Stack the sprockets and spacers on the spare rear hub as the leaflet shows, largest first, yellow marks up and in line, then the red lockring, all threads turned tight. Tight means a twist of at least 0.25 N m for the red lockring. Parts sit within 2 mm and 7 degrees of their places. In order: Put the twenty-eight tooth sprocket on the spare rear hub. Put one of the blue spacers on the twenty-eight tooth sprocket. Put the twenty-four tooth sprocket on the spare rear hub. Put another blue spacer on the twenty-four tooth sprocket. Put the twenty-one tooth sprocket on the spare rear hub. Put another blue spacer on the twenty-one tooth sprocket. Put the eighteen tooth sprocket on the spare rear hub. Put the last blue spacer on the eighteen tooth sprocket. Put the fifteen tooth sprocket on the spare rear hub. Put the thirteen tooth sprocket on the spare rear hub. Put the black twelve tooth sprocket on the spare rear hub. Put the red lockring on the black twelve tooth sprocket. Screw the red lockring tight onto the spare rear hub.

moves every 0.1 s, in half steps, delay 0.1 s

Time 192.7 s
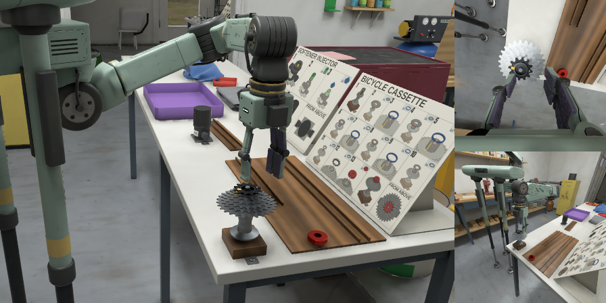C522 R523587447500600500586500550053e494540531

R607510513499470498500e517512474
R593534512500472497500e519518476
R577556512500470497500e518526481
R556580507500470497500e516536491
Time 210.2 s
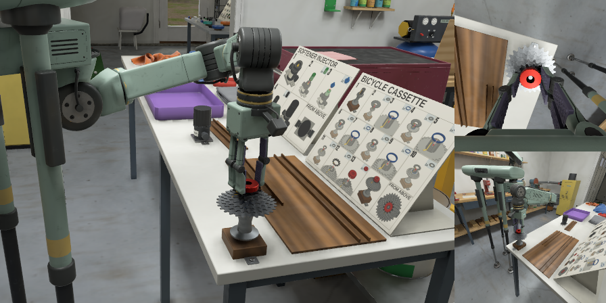C522 R515592446500600500414500449039e497553532

hold
hold
hold
hold
R500500500500486500500
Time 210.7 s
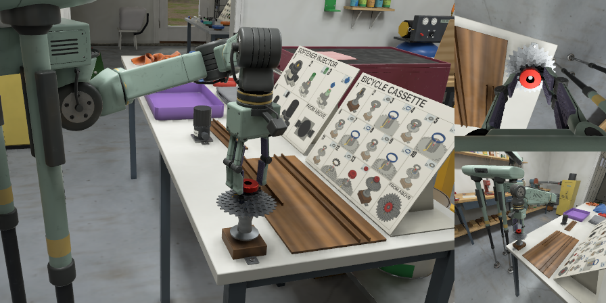C522 R515592446500600500414500449049e497553532

R500500500500464500500
R500500500500436500500e493476501
R500500500500410500500
R500500500500398500500e487462503
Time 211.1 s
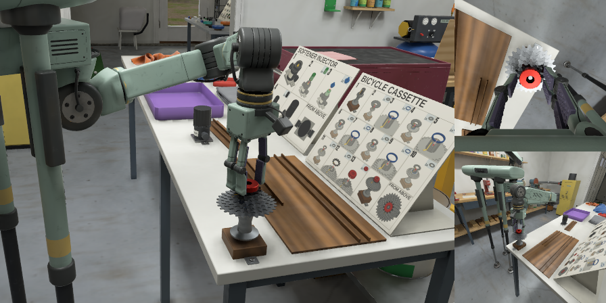C522 R515592446500600500430500428049e497550532

R500500500500394500500
R500498500500392500500e484460503
R500500500500390500500
R500500500500392500500
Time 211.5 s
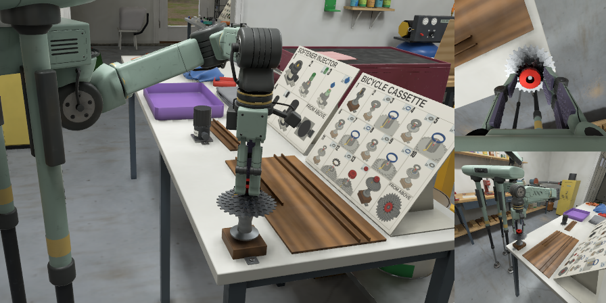C522 R515592446500600500499500400049e494543533

R500500500500390500500e496490501
R500498500500392500500
R500500500500390500500e500502500
R500500500500392500500
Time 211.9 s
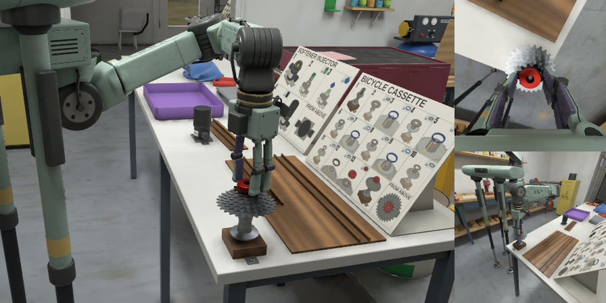C522 R515592446500600500571500430049e492539533

R500500500500392500500e504510502
R500500500500390500500
R500502500500394500500e501504502
R500500500502394499500e498498501
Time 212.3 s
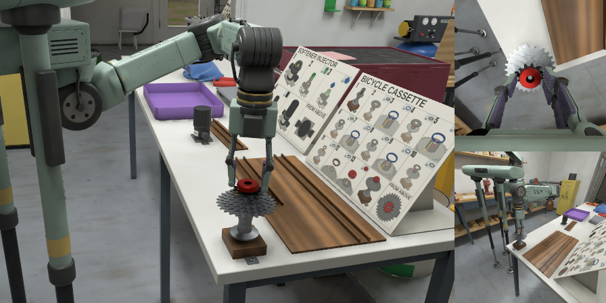C522 R515592446500600500600500492049e492539533

R500500500500390500500e499498498
R500500500500390500500e500498500
R500500500500392500500e501502502
R500500500500394500500e501504502
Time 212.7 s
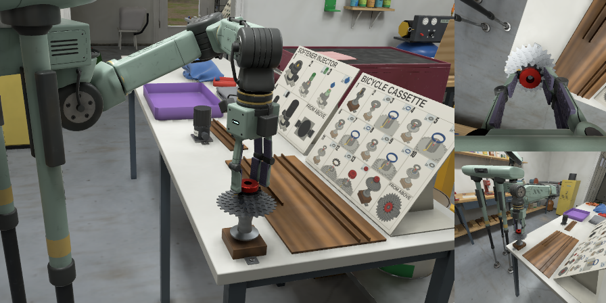C522 R515592446500600500576500565049e492539533

R500500500500390500500
R500500500500390500500e500502500
R500498500500390500500
R500500500500390500500e504510502
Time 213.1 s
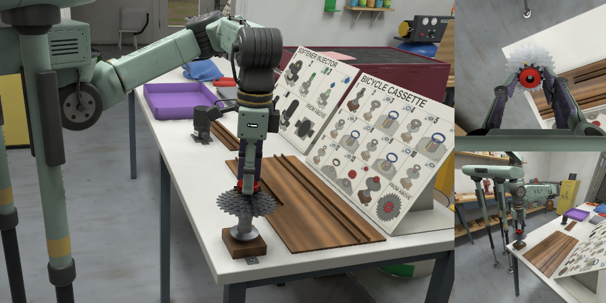C522 R515592446500600500498500600049e492538533

R500500500502390499500
R500502500500392500500e506512500
R500500500500392500500
R500500500500410500500
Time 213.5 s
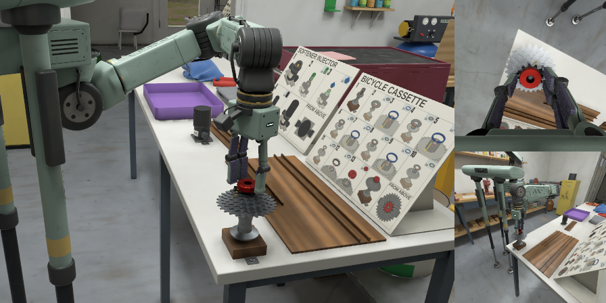C522 R515592446500600500427500568049e492539533

R500498500502440499500
R500500500500470500500
R500500500
R500500500500498500500
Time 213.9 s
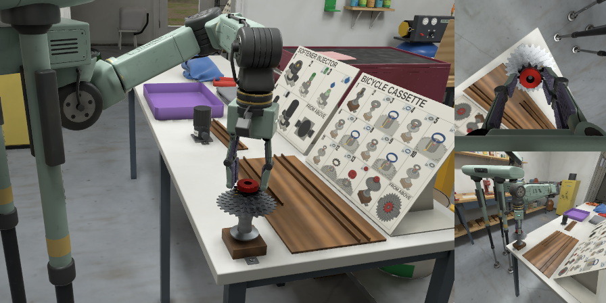C522 R515592446500600501404500527049e491536533

hold
R500500500500500500481
hold
hold
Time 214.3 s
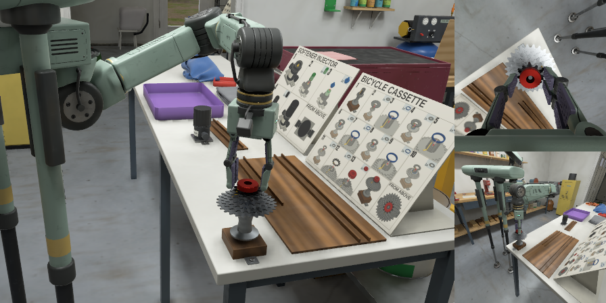C522 R515592446500600501403500526049e491536533

hold
hold
hold
hold
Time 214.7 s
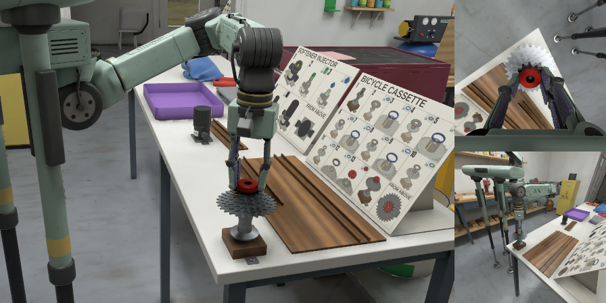C522 R515592446500600501403500526039e491536533

hold
hold
hold
R500500500500524500500
R500500500500554500500
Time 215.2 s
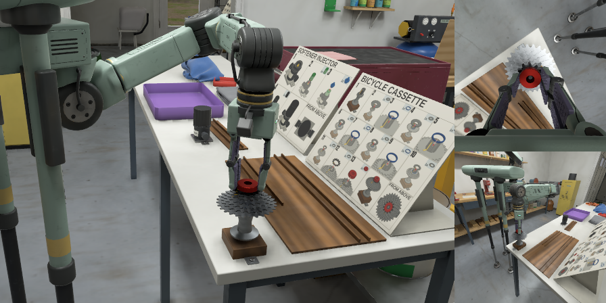C522 R515592446500600501404499527039e491536533

R500500500500582500500
R500500500500600500500e514536501
R500500500500610500500
R500500500498610501500
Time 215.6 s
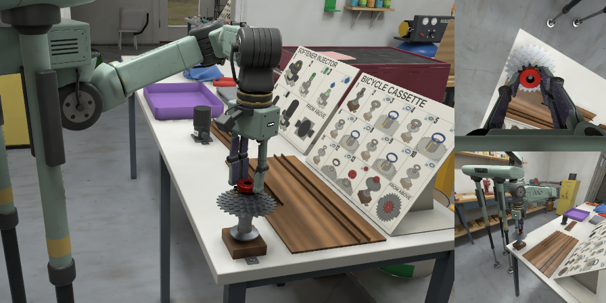C522 R515592446500600501438500578039e494542533

R500500500498610501500e513536497
R500500500500610500500e502504499
R500500500500612500500e498498501
R500500500500612500500e497494503
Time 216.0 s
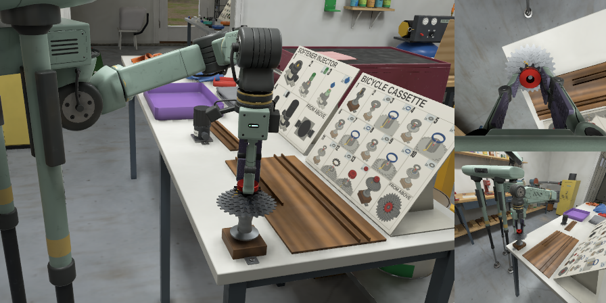C522 R515592446500600500513500599039e496548533

R500500500500612500500e498498501
R500500500500610500500e503510500
R500500500500612500500e500500500
R500500500500612500500e500500500
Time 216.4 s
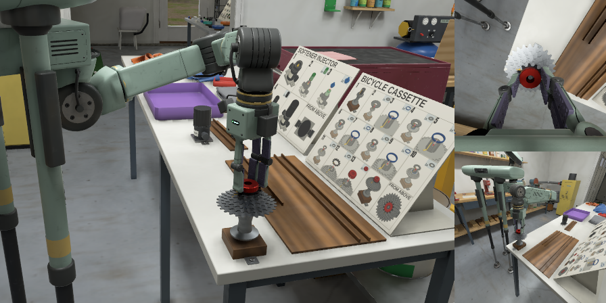C522 R515592446500600500581500558039e496548533

R501500502501610502500e498496501
R501500502501610502500e498496501
R501500502501612502500e504510499
R501500502501610502500e500500500
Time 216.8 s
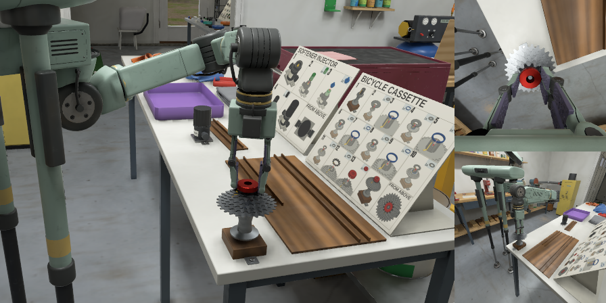C522 R515592446500600500598500482039e496548533

R501500502501612502500e500500500
R501500502501612502500e498494501
R501500502501610502500e500496500
R501500502501608502500e503506497
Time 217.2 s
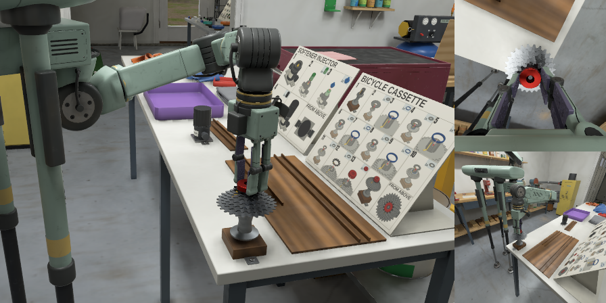C522 R515592446500600500554500416039e496548533

R501500502500610500500e499498498
R500500500500612500500e500498497
R500500500500612500500e499494498
R502500499500612500500e500496497
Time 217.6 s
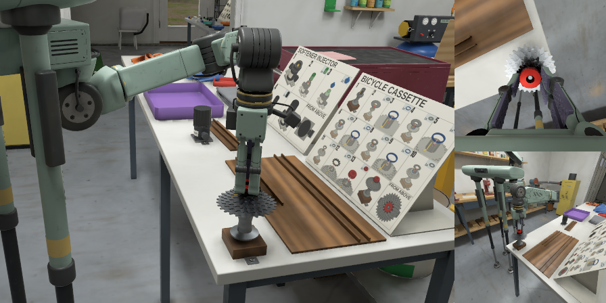C522 R515592446500600500477500403039e496548533

R500500500500610500500
R500500500500602500500e510526494
R500500500500568500500
R500500500500526500500
